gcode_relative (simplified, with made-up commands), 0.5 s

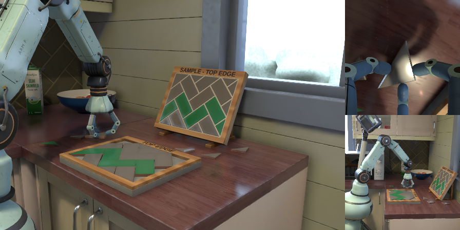R 400 169 19, 0 0 -100, -12 -99 0, 36, tips 0 -28 133, 22 13 133, -21 13 132. Base. Camera -263 -803 359, 71 66 -22, 68 -73 1

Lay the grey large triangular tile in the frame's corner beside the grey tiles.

G91 G1 X-0.4 Y-29.7 Z28.4 A-0.1 B0.0 C37.0 S21.6
